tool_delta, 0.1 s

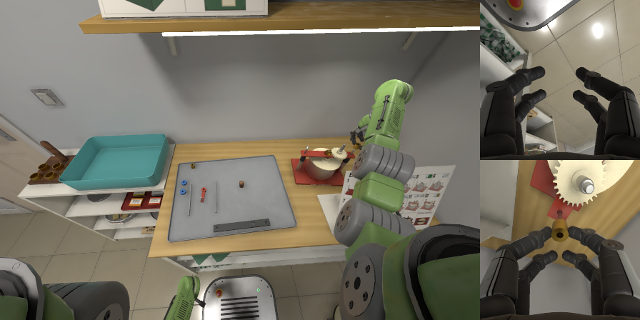R 547 532 540, 18 98 10, -46 -1 89, 18, tips 19 -16 147, 18 17 147, -18 10 144, -18 -12 145. L -262 1074 3, -23 97 -11, -45 -21 -87, 40, tips 18 28 147, 18 -28 147, -18 -28 147, -18 28 147. Base. Camera 1620, 0 77 64, 100 0 0

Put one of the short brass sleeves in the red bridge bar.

R501500505500500500485t500505499i501494498m500500500r500500500 L500500500500500500499i500500500m500500500r500501500 B500500500
